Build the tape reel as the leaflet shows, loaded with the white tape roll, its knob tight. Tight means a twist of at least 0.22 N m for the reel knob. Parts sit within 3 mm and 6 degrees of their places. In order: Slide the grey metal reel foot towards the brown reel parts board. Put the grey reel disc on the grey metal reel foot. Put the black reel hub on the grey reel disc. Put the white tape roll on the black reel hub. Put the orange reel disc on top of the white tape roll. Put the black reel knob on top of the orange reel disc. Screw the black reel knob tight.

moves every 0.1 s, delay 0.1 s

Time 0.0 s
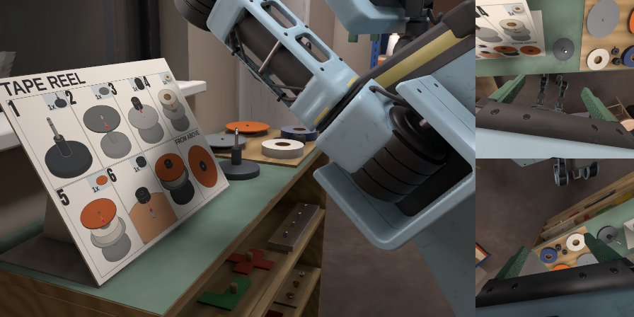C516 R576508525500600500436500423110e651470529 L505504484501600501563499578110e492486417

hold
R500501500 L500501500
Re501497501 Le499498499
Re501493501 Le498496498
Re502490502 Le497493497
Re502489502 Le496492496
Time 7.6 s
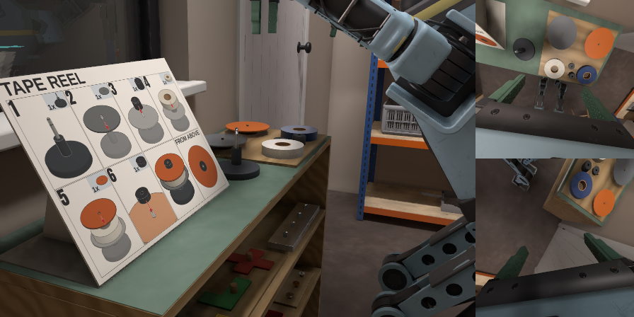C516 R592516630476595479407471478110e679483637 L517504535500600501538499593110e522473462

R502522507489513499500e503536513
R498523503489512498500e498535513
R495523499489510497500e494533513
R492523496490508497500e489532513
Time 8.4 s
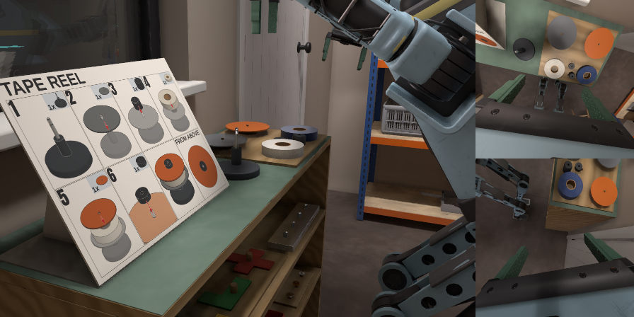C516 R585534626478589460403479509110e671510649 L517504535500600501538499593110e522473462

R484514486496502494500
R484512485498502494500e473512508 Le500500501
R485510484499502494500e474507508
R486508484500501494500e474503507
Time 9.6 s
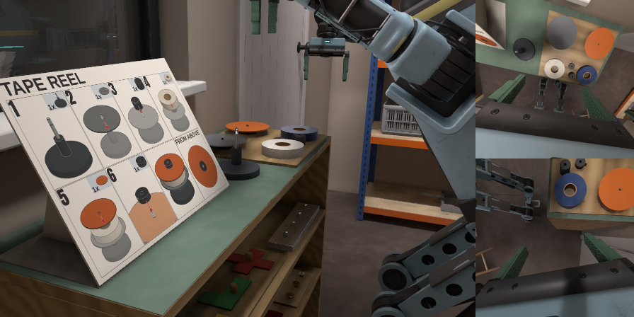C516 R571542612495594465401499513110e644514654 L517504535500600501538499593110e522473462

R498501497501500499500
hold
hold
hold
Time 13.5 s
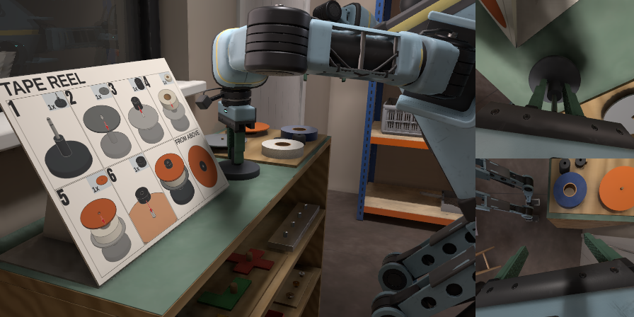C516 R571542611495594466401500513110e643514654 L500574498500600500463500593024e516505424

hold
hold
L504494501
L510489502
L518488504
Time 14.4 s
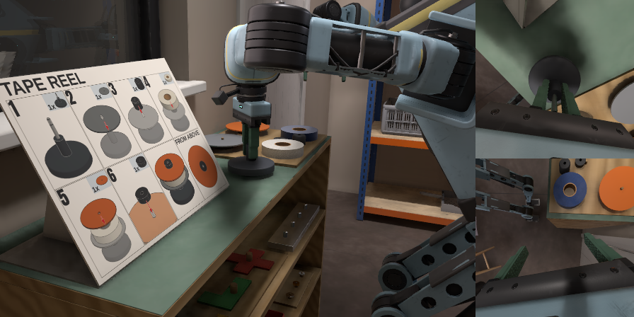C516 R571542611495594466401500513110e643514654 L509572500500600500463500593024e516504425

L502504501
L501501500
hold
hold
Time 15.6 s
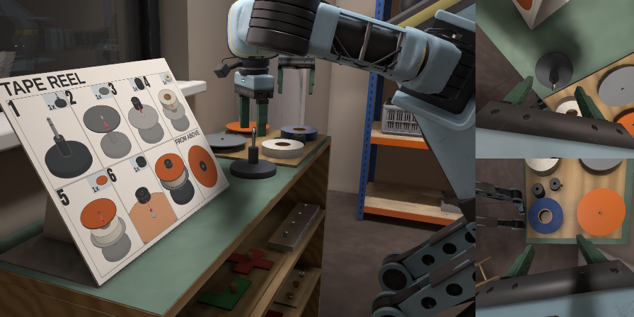C516 R539553592493594466402500521082e611517649 L508553502502600502457500590082e517496425

R453515474500503500500e455502478 L482489521505485496500
R454515474500503501500 L480498524505483495500
R453514473500504501500 L480504524505482495500
R453515473500504501500 L482508522506482495500
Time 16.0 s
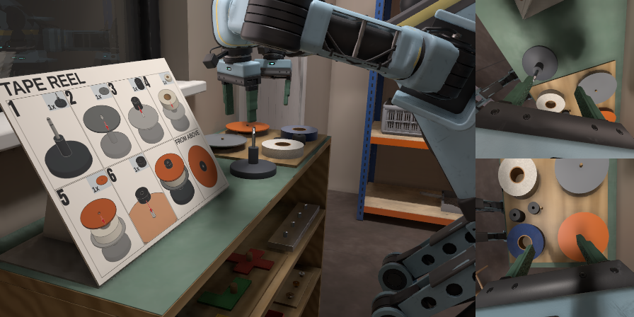C516 R518559580492594466403501526082e592519638 L500552513508599510436497577082e515496432

R453515473501503501500 L483512521506482495500
R456515475501503501500 L484516519505483496500
R462515479500503501500 L485519519505483496500
R470514483500503501500e479502474 L484520519506482496500e497510510
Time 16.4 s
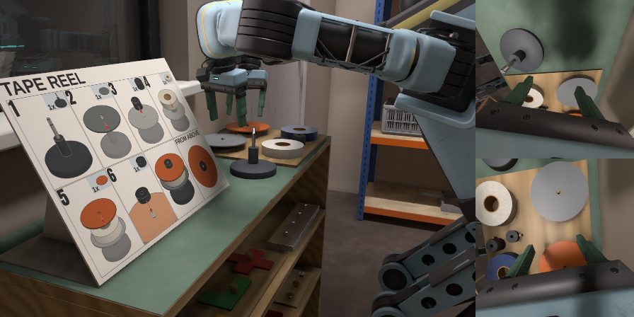C516 R503565571491594467404501529082e577521624 L493558520511598519420497560082e512501437

R481510490 L484520519506483496500
R490505495500501501500 L485519518506483496500
R496502499 L487516516505485496500
L489512514504488497500
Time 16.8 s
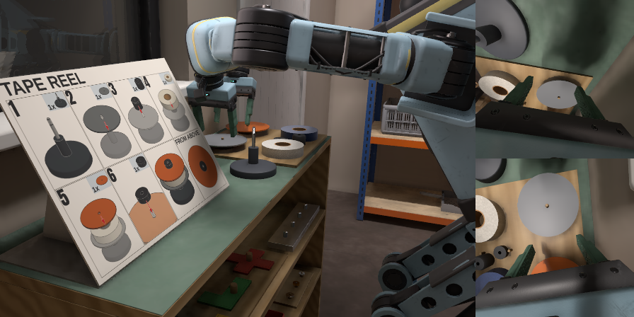C516 R497568568489594467405500531082e573522619 L487567528511595529407499538082e511506441

L493507509503493498500
L496503504501496499500
L498501502
hold
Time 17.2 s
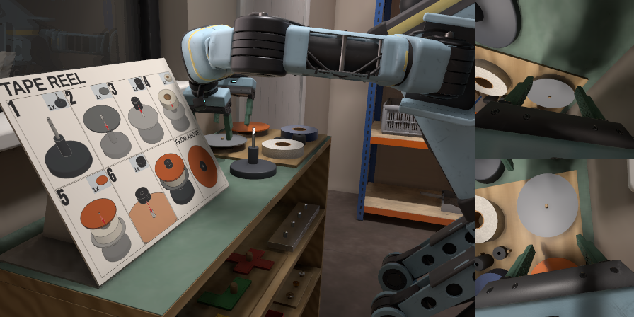C516 R497568568489594467405500531082e573522619 L485568530511594532405501531082e510508443

hold
hold
R499508496 L501508501
R499517493 L502515503
R499520492 L502518504
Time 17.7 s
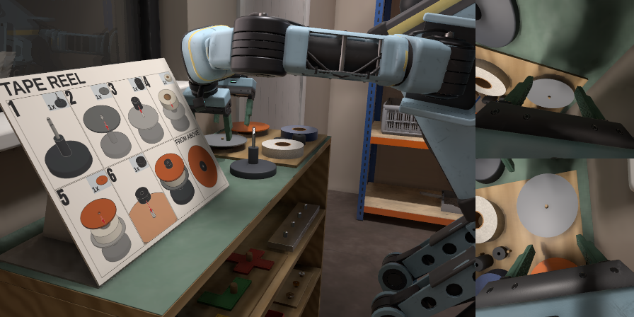C516 R497570567489594467405500531082e572524618 L485571531511594532405500531082e510509444

R499517494 L501515504
R499515495 L501513504
R499513495 L502511503
R499507497 L501507502
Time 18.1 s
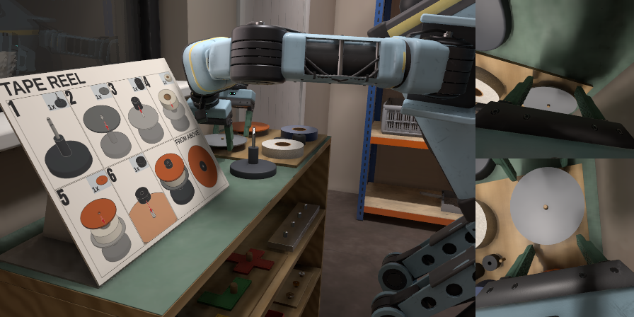C516 R497578564489594467405500531082e572527616 L486577532511594532405501531082e510512445

hold
hold
hold
R500500500500500500471 L500500500501500500471
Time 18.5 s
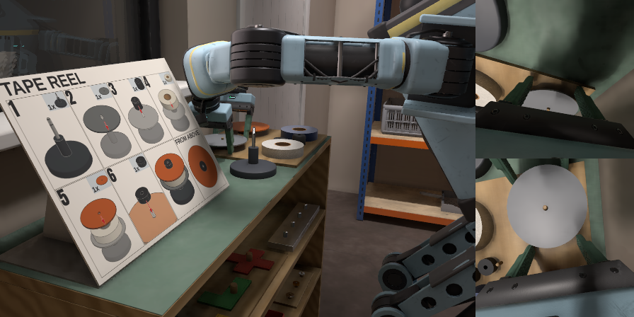C516 R496579564489594467405500531082e572528616 L486578533511594532405500531082e510513446

hold
L500500500500500500500
hold
hold
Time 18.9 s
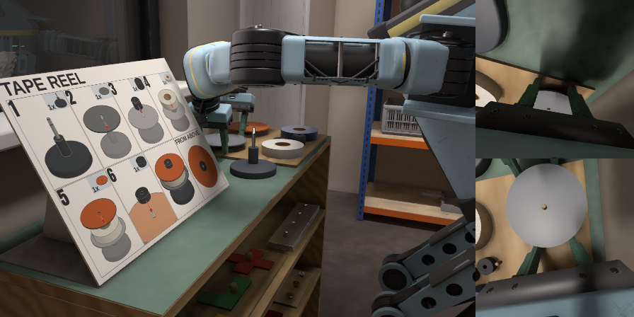C516 R496579564489594468405500531053e572528616 L486578532511594532405500531053e510513445

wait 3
R501488496 L501487499
R502475492 L503474495500499500500e502483493
R505465483500498500500 L508465485500497500500
R509463473500496499500e493478492 L512463475500496500500
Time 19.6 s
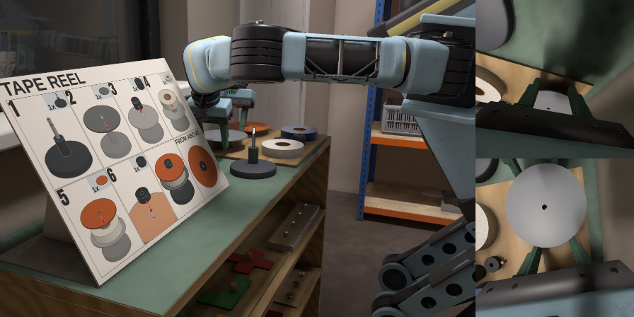C516 R497570561489594468405500530053e571523616 L487570529510594532404500529053e511507441

R510462467499495500500 L514463470501496500500
R511462465499495500500 L515463467501496500500
R513468462500495500500 L517469464500496500500
R514476458500495500500 L519476460500495499500
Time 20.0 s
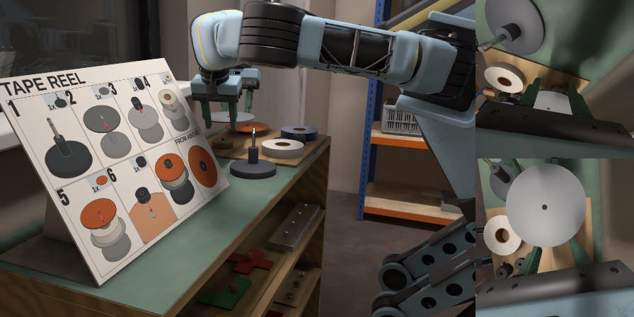C516 R501557549491594467403500525053e568515611 L493556517508594533403500525053e516501425

R516487454499495499500 L520487456500495499500
R517495452499496499500 L520495454500496500500
R517500451499496500500e490496477 L521500454500496500500
R516503454500495500500 L520503456500496499500
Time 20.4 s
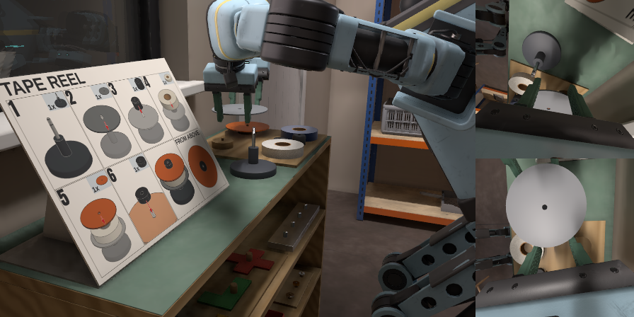C516 R508552528494594467402500519053e564513603 L502552495506594533402500518053e526503405

R513508463500496500500 L516509466500496499500
R509514474499497500500 L511513477
R505511485 L506511488500498500500
R502506493 L503506495
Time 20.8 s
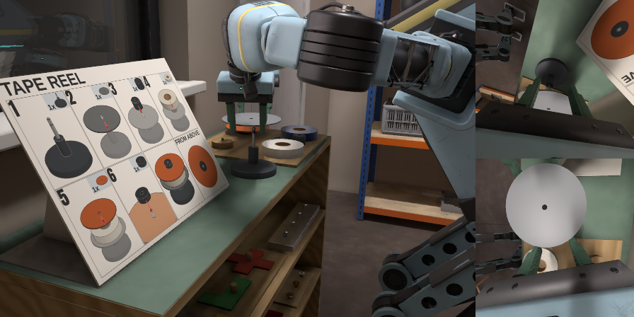C516 R512556517495594467401500515053e562515597 L507556484505594533401500515053e535507395

R501502496
hold
hold
hold
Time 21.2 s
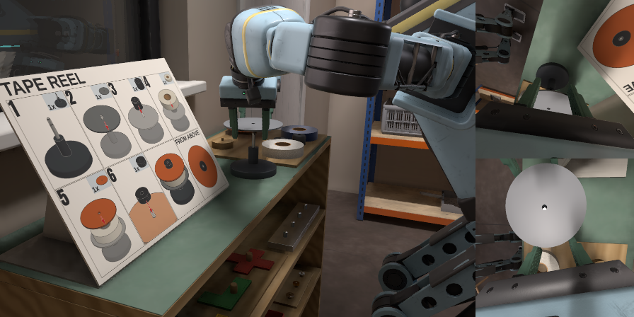C516 R512557516495594466401500515053e562515596 L508557484505594533401500514053e535508395

R501503499 L500504501
R501507499 L500508502
R501511499 L500511502
R501514499 L500513501
R500518499 L500517501
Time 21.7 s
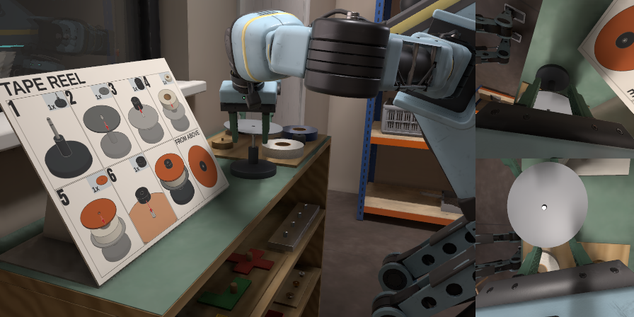C516 R513560517495594466401500514053e562518597 L508560484505594533401500514053e535509395

R500520499 L500520501
R500519499500500500500 L500519501501500500500e500502501
R500517499 L500517501
R499510499 L500510501
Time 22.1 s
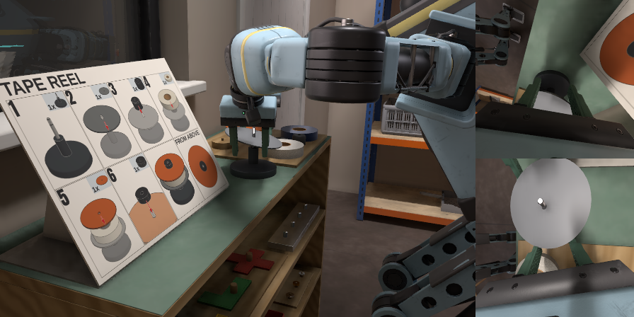C516 R513569516495594466401500514053e562522597 L508569484505594534401500514053e535510395

hold
hold
R500500499
hold
R500502499 L500501500
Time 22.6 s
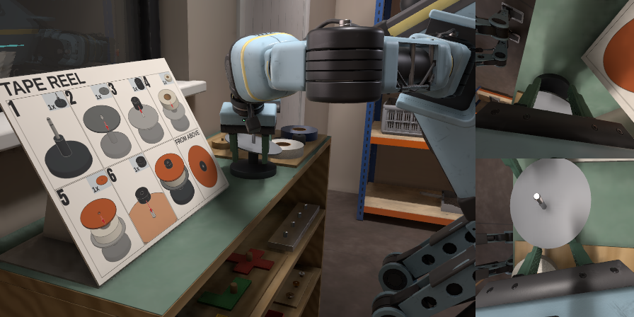C516 R513570516495594466401500514053e562523597 L508570484505594534401500514053e534511395

R501503499 L501503500
hold
hold
hold
R499500500500500500529 L500500500500500500529
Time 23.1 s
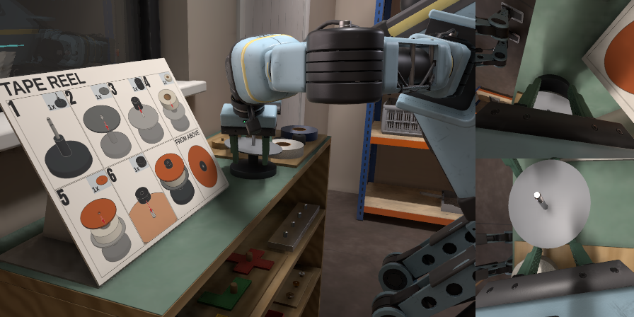C516 R513571516495594466401500514053e562523597 L508571484505594534401500514053e535511395

hold
R500500500
hold
hold
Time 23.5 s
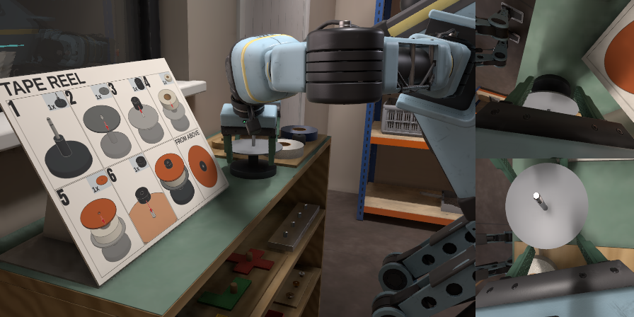C516 R513571516495594466401500514082e562523597 L508571484505594534401500514082e535511395

hold
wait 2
R501491506 L499491495500500500488
R501482512e503488512 L498479490499501500500
R501475519500502500500 L499465490498503501500
